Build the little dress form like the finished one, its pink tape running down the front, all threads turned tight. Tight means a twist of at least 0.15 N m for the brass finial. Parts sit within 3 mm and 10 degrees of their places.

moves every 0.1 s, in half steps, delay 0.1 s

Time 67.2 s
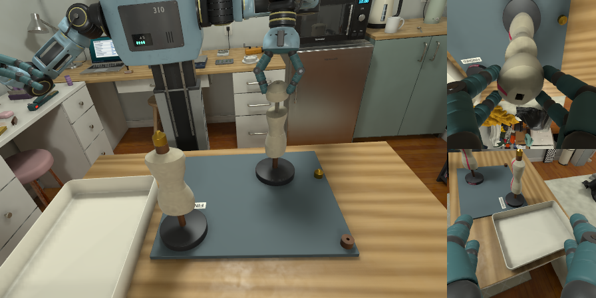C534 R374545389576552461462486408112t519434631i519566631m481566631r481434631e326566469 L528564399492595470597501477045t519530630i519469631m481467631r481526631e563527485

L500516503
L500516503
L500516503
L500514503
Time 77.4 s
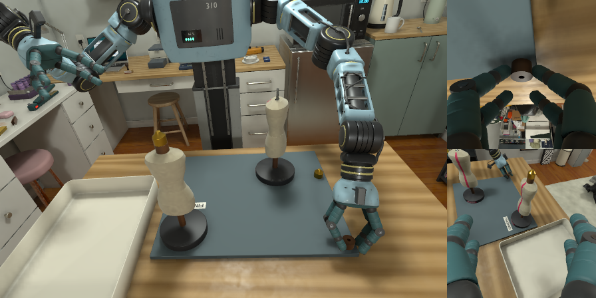C534 R412545388573552457457486411112t519434631i519566631m481566631r481434631e369567471 L556625332487585449597500476023t519519631i519480632m481481631r481518631e570553433

Lt500496499i500509497m500507498r500493498
L498502501t500496499i500508498m500506499r500495499
Lt500498500r500498500
Lt500497500i500503500m500503500r500497500
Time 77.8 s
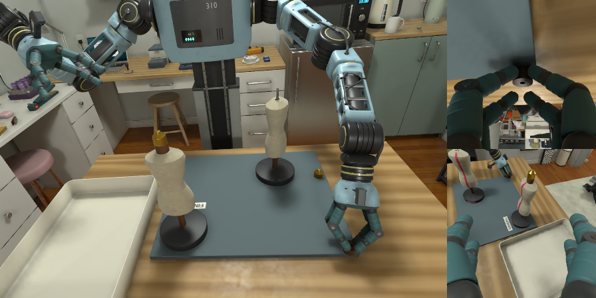C534 R412545388573552457457486411112t519434631i519566631m481566631r481434631e369567471 L556625332487585448597500476009t519515629i519489628m481489629r481511629e569553432

Lt500503501i500496502m500496502r500503502
Lt500499500i500501500m500501500r500499500
Lt500502501i500497501m500498501r500503501
Lt500497500i500503499m500504499r500497499
L501500502t500495498i500508497m500508497r500492497
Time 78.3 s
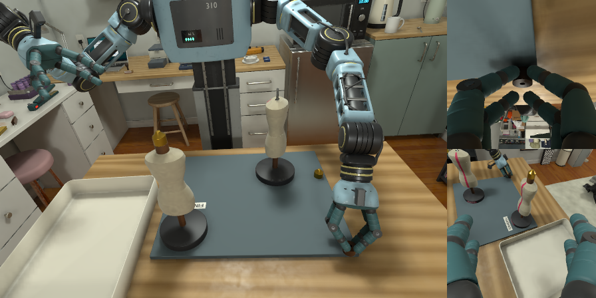C534 R412545388574552457457486411112t519434631i519566631m481566631r481434631e369567471 L556625332487585448597500476008t519514630i519490629m481489629r481510629e569553432

Lt500501501i500496502m500496502r500504502
hold
hold
Lt500510501i500488501m500488501r500512501
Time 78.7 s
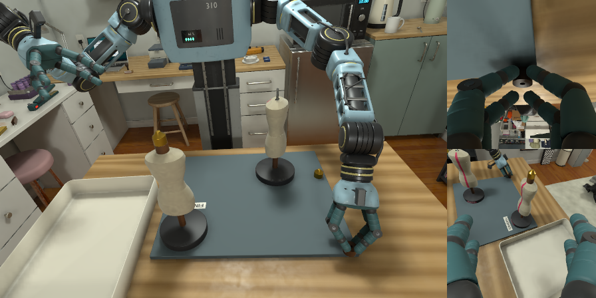C534 R412545388574552457457486411112t519434631i519566631m481566631r481434631e369567471 L556625332487585448597500476009t519514630i519488630m481488631r481512631e569553432

Lt500521500i500482500m500482500r500518500
Lt499522500
Lt500513500i500489500
Lt500501500
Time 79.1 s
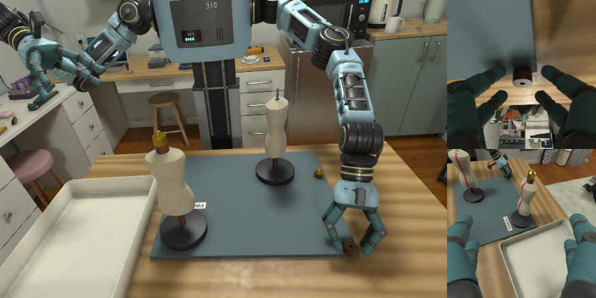C534 R412545388574552457457486411112t519434631i519566631m481566631r481434631e369567471 L556625332487585448597500476045t519533631i519472631m481472631r481528631e569553432

Lr500502500
Lt500496500
L501500504t500498500
hold
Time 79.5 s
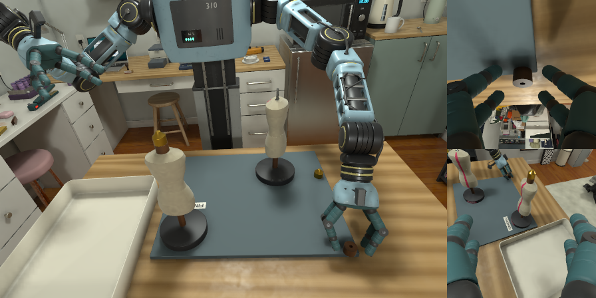C534 R412545388574552457457486411112t519434631i519566631m481566631r481434631e369567471 L556625332487585448597500476046t519532631i519469631m481469631r481531631e569553432

hold
hold
L501498502
hold
hold
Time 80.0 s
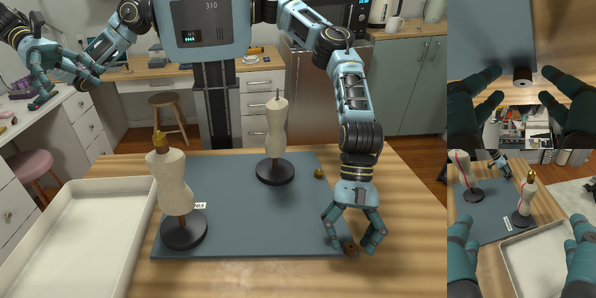C534 R412545388574552457457486411112t519434631i519566631m481566631r481434631e369567471 L556625332487585448597500476046t519531631i519469631m481469631r481531631e570553433

L500500503
hold
hold
L500502497t500498500i500502500m500502500r500498500
L500502490t500497500i500504500m500504500r500496500
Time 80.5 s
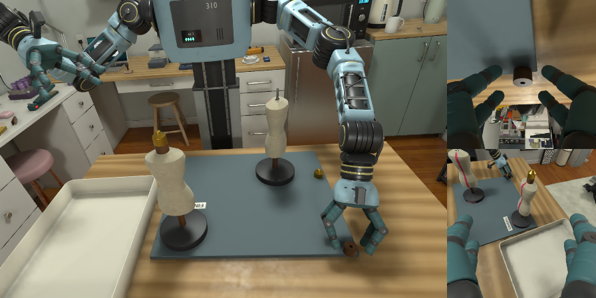C534 R412545388574552457457486411112t519434631i519566631m481566631r481434631e369567471 L556625332487585448597500476046t519531631i519469631m481469631r481531631e570553433

L499502483t500493499i500511498m500511498r500489498
L498502481t500497499i500504499m500504499r500496499
L496504483t500499500i500499500m500499500r500501500
L497504487i500496501m500496501r500504501
